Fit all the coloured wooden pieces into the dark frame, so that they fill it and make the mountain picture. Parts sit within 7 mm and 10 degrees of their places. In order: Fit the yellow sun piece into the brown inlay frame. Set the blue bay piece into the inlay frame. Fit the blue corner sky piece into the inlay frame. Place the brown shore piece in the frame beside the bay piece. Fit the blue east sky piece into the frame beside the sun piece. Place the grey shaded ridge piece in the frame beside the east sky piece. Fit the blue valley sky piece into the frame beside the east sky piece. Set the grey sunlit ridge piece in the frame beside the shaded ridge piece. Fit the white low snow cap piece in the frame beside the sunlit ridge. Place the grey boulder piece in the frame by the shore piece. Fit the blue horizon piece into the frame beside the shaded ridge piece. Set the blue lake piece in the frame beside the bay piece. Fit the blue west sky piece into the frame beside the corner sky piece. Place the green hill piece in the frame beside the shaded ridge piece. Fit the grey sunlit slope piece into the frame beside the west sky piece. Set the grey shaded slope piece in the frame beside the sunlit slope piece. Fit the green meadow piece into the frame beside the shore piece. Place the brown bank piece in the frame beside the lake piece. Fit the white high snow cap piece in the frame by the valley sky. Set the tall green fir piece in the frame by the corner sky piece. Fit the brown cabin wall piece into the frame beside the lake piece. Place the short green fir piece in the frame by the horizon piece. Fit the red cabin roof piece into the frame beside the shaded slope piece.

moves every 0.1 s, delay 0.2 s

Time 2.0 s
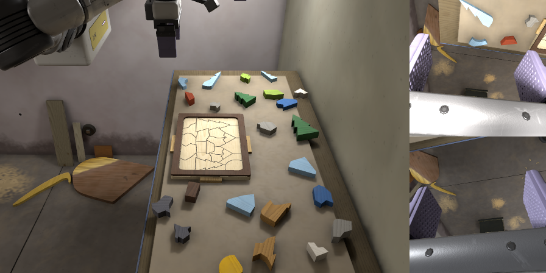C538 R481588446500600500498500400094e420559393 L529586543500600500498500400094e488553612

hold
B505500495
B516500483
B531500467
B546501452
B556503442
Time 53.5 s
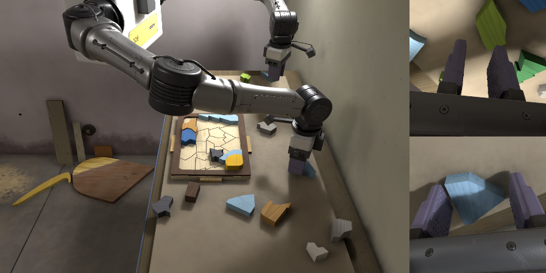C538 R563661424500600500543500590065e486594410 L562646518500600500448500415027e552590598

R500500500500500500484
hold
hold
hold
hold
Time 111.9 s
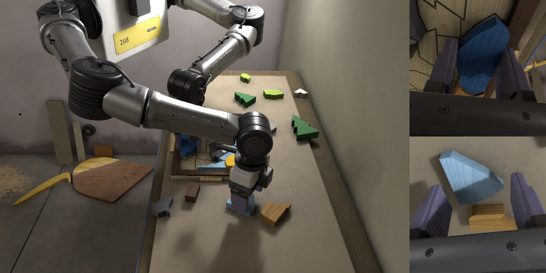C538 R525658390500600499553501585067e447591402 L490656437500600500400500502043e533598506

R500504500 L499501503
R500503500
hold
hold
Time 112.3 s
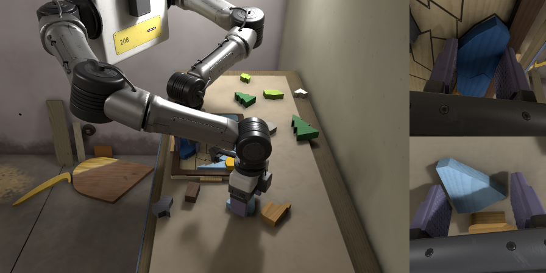C538 R525661390500600499553501585067e447592402 L490658438500600500400500502043e533599507

R500500500500500500483 L499500500500500500510
L499500500500500499505
L500500500
L500500500500500500500
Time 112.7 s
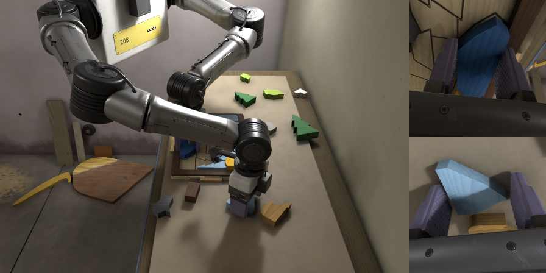C538 R525661390500600499553501585067e448593402 L490658438500600500400500502043e533599507

hold
hold
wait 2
R500496500 L500497500
R500491500 L500492500
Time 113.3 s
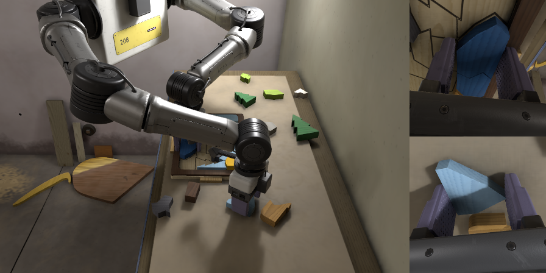C538 R525661390500600499553501585056e448593402 L490658438500600500400500502048e533599507

R500483500 L500486500
R500478500 L501482500500500500493
R500475500 L502482504
R500477500 L505484511500498500500
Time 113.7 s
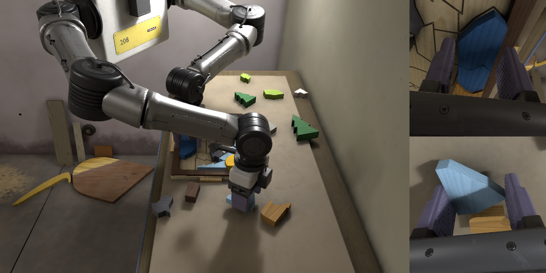C538 R525656390500600499553501585056e447591402 L490654438500600500400500502048e533597507

R500481505500496500500 L511488525500496500500
R499487512501490500500 L518492538500495500500e531492530
R499492525501480500500 L523497550501494500500e536494539
R497495537500469500500 L525499556501492500500e537495545
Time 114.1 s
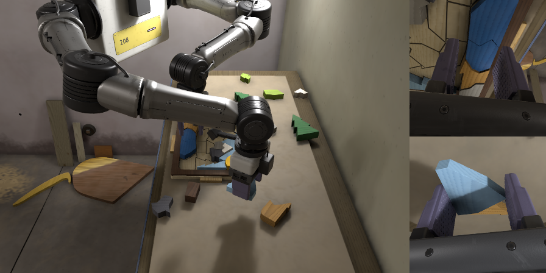C538 R525647391500600499550501587056e446586401 L493648445500600499400500498041e538594511

R496498549500459500500 L526501559501491500500e536496550
R495501555500453501500 L526501560500492501500
R496499559500451500500 L526500561500492501500
R496500559500450500500e510495505 L527500560501492500500
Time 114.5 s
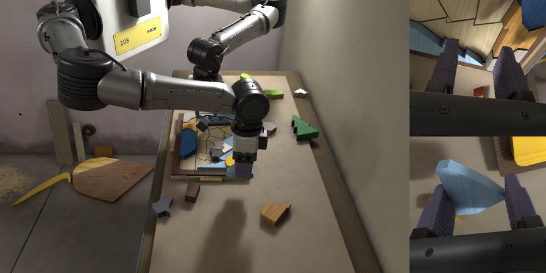C538 R523646411500600499495501600056e444584400 L505647471500600499401500486041e557591534

R495500559501450501500 L527501560501491500500
R495500558501451501500 L526501559501491500500
R495501559501451500500 L526502560501492500500
R495503557500452500500 L527503560501492500500e507497571
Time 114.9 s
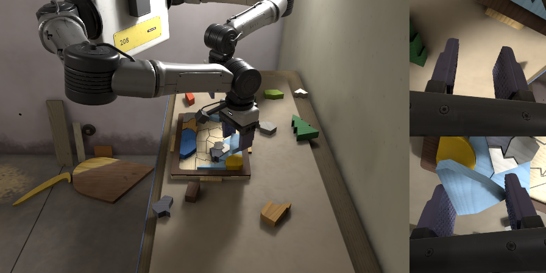C538 R522645432500600499437501577056e447582402 L514647493500600499403500475041e564591553

R496504552500456500500e521500513 L527504560501492500500
R497505545500462500500 L526504559500492500500
R498507531500474500500 L526505558500492500500
R498511517500485501500 L525507558501492500500
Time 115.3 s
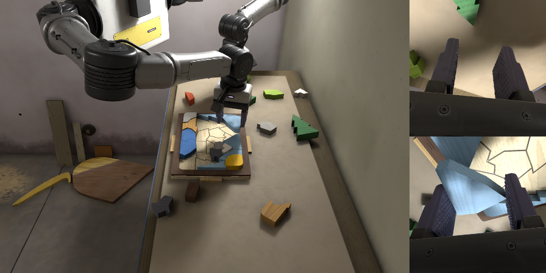C538 R520647455501600500402501521056e455583406 L526648518500600500407500464041e568590583

R499512506 L523505553501492500500
R500512502 L520504544500493500500
R500509500500500500500 L514503530500496500500
R500505499 L508502518501498500500
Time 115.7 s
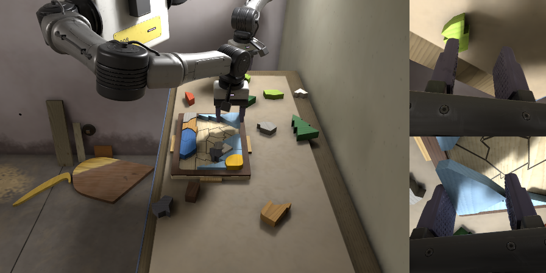C538 R520651462500600500400500502056e459585410 L536650541500600500411500454041e560591615

hold
L501500501
R500500500
hold
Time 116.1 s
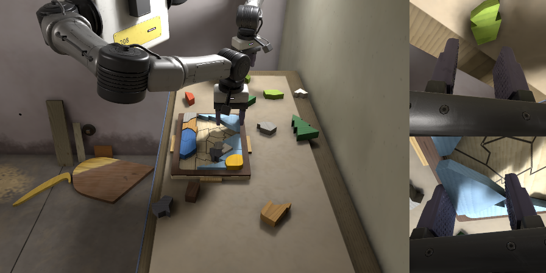C538 R520653462500600500400500502056e460586410 L539651548500600500413500451041e555591627

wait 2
R500501500501500500500 L500504499500499500500
R500502500502500501500 L499509498
R499503500 L498511497499499500500
R500504500 L497511497499499500500
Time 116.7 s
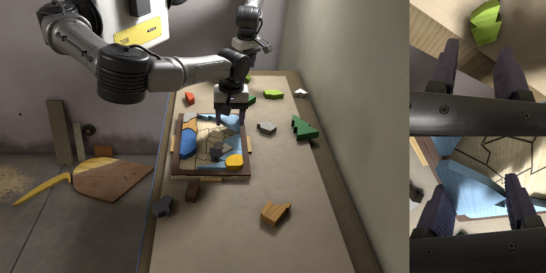C538 R520653462500600501400500502056e460587410 L539652548500600500413500451041e555592627

R500507500 L498511499
R500508500 L500511500
R500507500 L501508500
R500506501 L500505499
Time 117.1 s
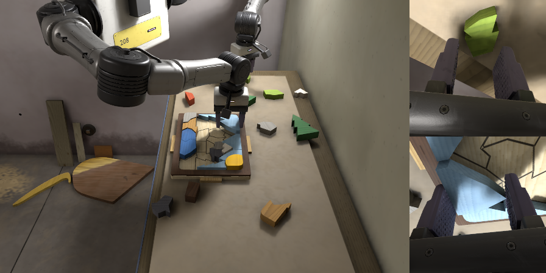C538 R519656462499600502400499502056e460588410 L538657547500600499414500450041e556594625

R501504501500500499500 L500502499
R501503500499501499500 L500501500
R501501500499501499500
hold
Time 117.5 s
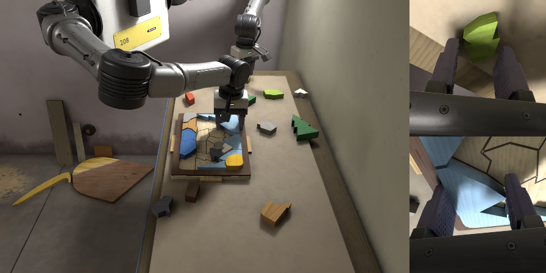C538 R520658462500600501400500502056e460590410 L538659547500600499414500450041e556595625

hold
hold
R500500500500500500510 L500500500500500500483
R500500500500500500505
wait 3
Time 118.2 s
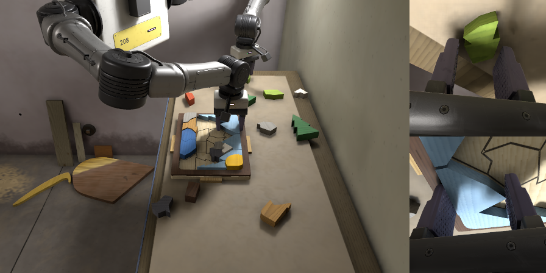C538 R520658462501600501400501502058e460590410 L538659547500600499414500450039e556595625

hold
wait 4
R500497500 L500496500
R500492500 L500491500
R500486500 L500484500e500489500
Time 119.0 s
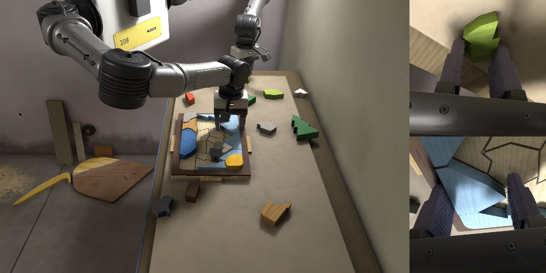C538 R520658462501600501400501502061e460590410 L538659547500600499414500450030e556594625

R500482499500500500505 L500478499e500488500
R498481495500503500500 L499475495500499500500
R494484488500508500500 L496477489500498500500
R487488474500517500500 L492481474500497500500
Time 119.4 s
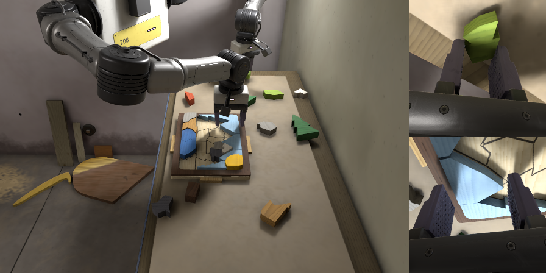C538 R520652462501600501400501503061e459586409 L538651546500600499414500450030e556591625

R480492460500526500500e467491480 L487486459500495500500
R473496447500534500500 L483491446500494500500
R470498441500538500500 L480496440500493500500
R468502439500540501500 L479499439500492500500
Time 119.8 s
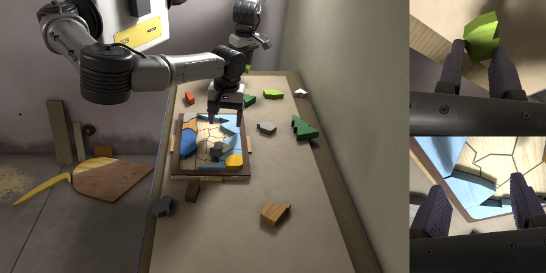C538 R515648452501600501403501525066e451583404 L535644537500600499416500446030e561588613

R469503439500540501500 L479500439500492500500e508499424
R469504439500541500500 L480500439499492500500e501498427
R468505438499541500500 L479500438499492500500
R468506438499540500500e455502493 L478500439499492500500
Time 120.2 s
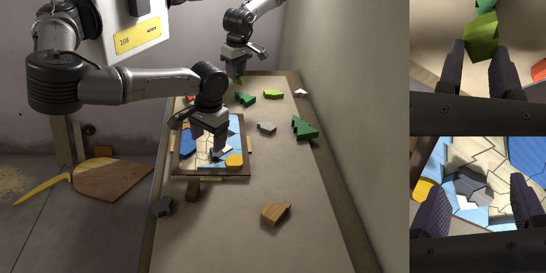C538 R500648424501600500438500578066e423584393 L525643508500600500423501436030e568588573

R469506440500540500500e461500496 L478500439500493500500
R472504446500536500500 L479500439500493500500
R476503453500531500500 L478500439499492500500
R484502468500521500500 L478499440499492500500e474502445
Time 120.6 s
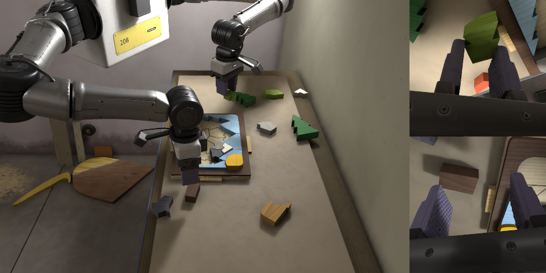C538 R487650398501600500492500600066e406585391 L516643483500600500431501428030e562589546

R491502482500512500500 L478501441499492500500e471500448
R497501493499505500500 L478501440499492500500e467501450
L478502441499493500500e464504453
R500499500 L480503446499493500500e463503457
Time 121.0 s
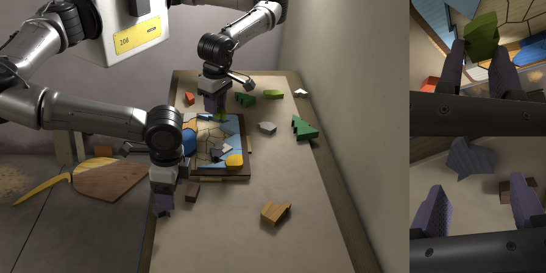C538 R481651387501600500518500598066e402585391 L507643460500600500439500421030e553590528

R500500500 L483505454499494500500
L489507469499496500500
L495509483
L500511493
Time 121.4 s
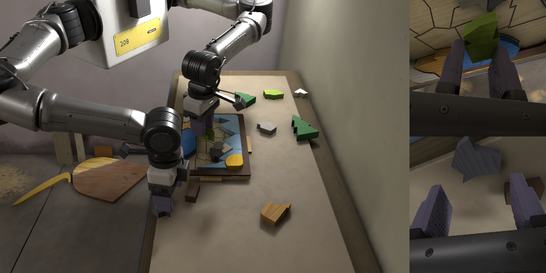C538 R480651386500600499520501598066e401586391 L498645438500600500448500415030e537591510

L501511498
L501508500
L501505500
hold
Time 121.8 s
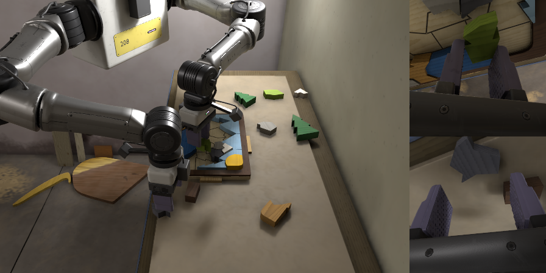C538 R481651386500600499519501598066e401586391 L497649433500600499449499414030e533594506

hold
hold
L500500501500498500500
L500501501
L500504500500498499500
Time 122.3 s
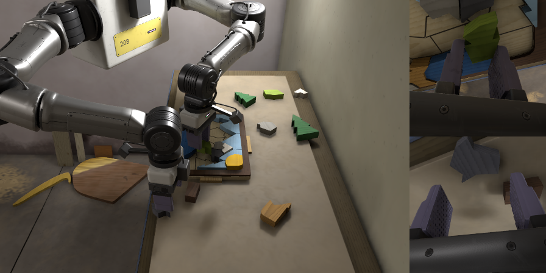C538 R481651386500600499519501598066e401586391 L497650433500600499449499414030e533595506

L500506500
L499509500500500500500
L500510500
L500509500
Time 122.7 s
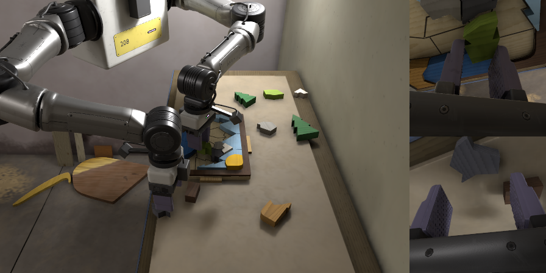C538 R481651386500600499519501598066e401586391 L497651433501600499451500413030e533596506

L500507500
L501505500500499500500
L501503500
L501501500500499500500
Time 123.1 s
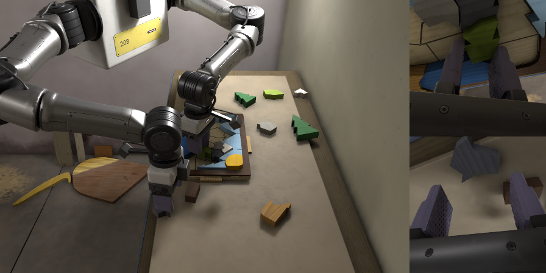C538 R481651386500600499519501598066e401586391 L497655433500600499451499413030e533598506

hold
hold
L500500501500500500510
L500500501500500500505
L500500500
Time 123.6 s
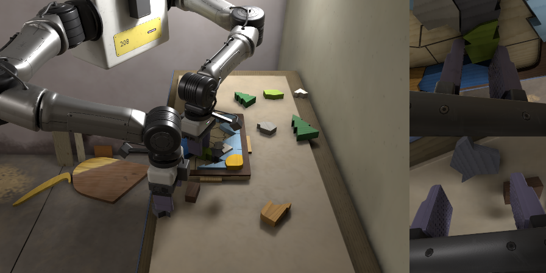C538 R481651386500600499519501598066e401586391 L497656433500600499452499412030e533598506

hold
hold
hold
hold
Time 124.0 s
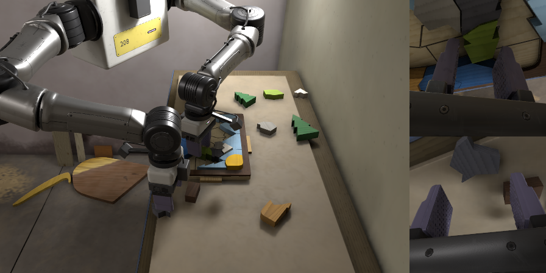C538 R481651386501600499519501598066e401586391 L497656434500600499452499412040e533598506

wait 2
L500497500
L500494500
L500489500
L501486500500499500525
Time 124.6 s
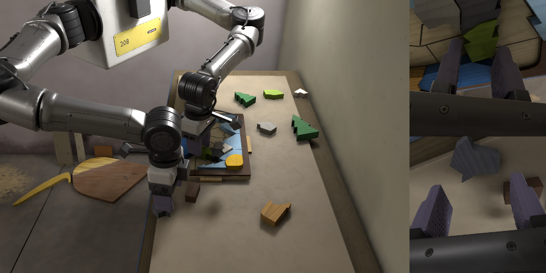C538 R481651386500600499519501598066e401586391 L497655434500600499452499412035e533598506

L505485503500497500500
L511487507500494500500
L525491515501487500500
L538496522501479500500e527493526
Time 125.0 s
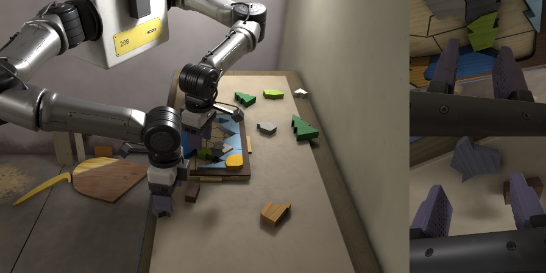C538 R481651386500600499519501598066e401586391 L498650434500600499454499411044e534595507

L550501529500472500500
L556503533500468500500
L559505536500466501500
L557506535501467501500e529500545
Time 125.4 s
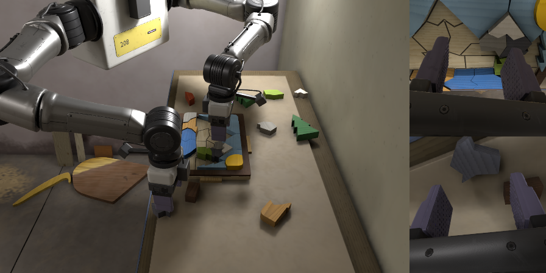C538 R481651386501600499519501598066e401586391 L515648444501600499486499401060e545593517

L553506532501470500500
L545504526500475500500
L530503518500483500500
L517501510500490500500
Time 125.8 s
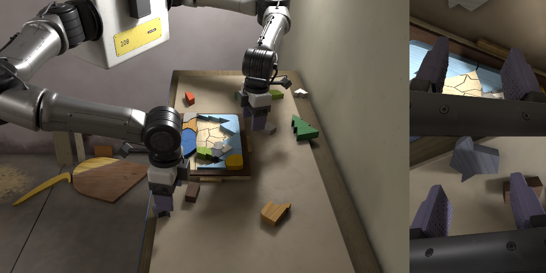C538 R481651386501600499519501598066e401586391 L540651459500600500535500406060e559594538

L507500504
L502500501500498500500
hold
hold
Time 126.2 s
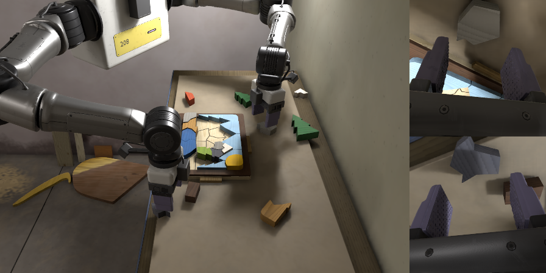C538 R481651386501600499519501598066e401586391 L545651462500600500543500410060e560595542

hold
L504504502500501500500
L509508504
L511511505
L510511505500501499500
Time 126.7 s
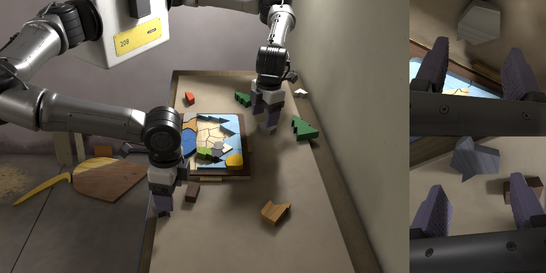C538 R481651386500600499519501598066e401586391 L545651462500600500543500410060e560595542

L506511503
L503511501
L500511500
L500509500
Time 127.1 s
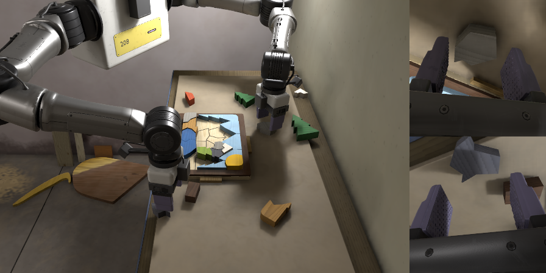C538 R481651386501600499519501598066e401586391 L549657464500600500542500409060e561598544

L500506500
L500503500
hold
L500500500501500500483
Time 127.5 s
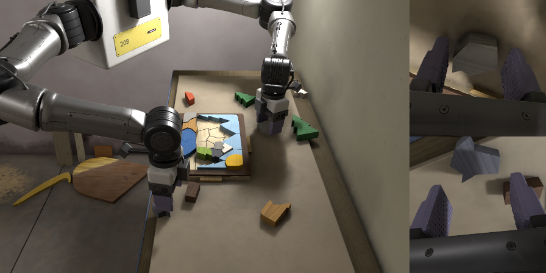C538 R481651386500600499519501598066e401586391 L549660464501600500542500409060e561599544

hold
L500500500
hold
hold
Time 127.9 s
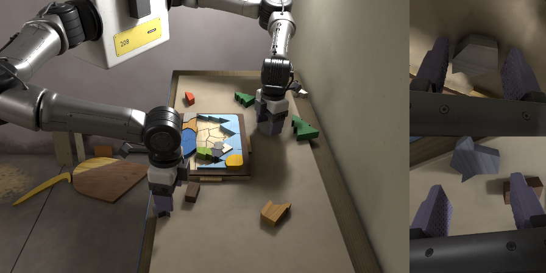C538 R481651386500600499519501598066e401586391 L549660464501600501542500409060e560600543

hold
hold
hold
L500497500
L500492500
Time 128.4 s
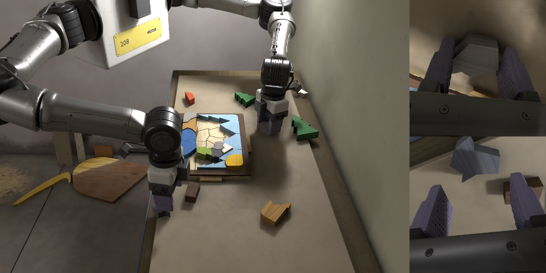C538 R481651386500600499519501598066e401586391 L549660464501600501542500409049e560600543

L500484500e501488500
L500479500
L499477499500503500500
L497479499500509500500
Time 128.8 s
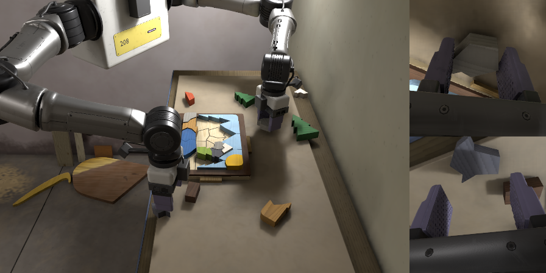C538 R481651386501600499519501598066e401585391 L549655464501600501542500409049e561597544

L492482499500520500500
L487486498500531501500
L483492497500540501500
L481496497500545500500e498496495
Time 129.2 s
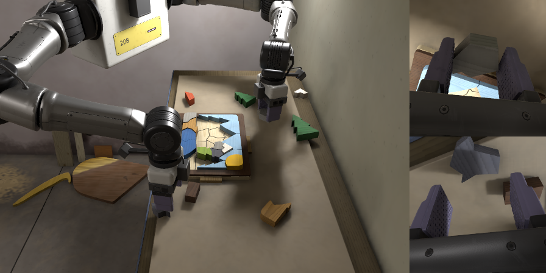C538 R481651386501600499519501598066e401585391 L547647464501600500523500403049e561593544

L480499497500547500500e497494492
L481499497500548500500
L481499497500548500500
L481500497500548500500
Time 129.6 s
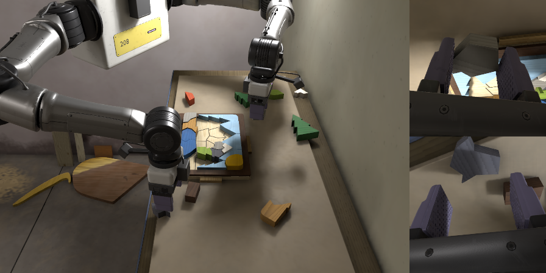C538 R481651386500600499519501598066e401586391 L539646463500600500459500409049e560591541

L480501497500548500500
L480500497500548500500e496497491
L480500497500548500500
L481500497500548500500
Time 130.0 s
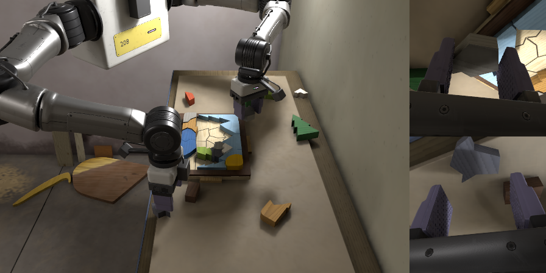C538 R481651386500600499519501598066e401586391 L531646461500600500410500456049e559591538

L481500497500548500500
L481500497500548500500
L481500497500548500500e495496490
L480500497500549500500
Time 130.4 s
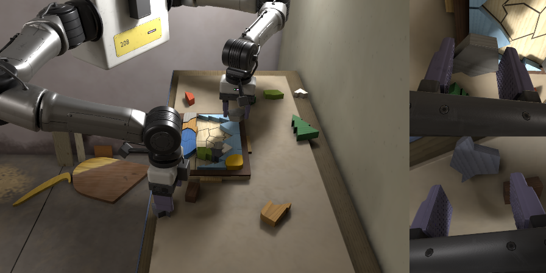C538 R481651386500600499519501598066e401586391 L523646460500600499403500524049e557591535

L480500497500549500500
L481502497500547500500
L483503497500543500500
L485504498500537500500
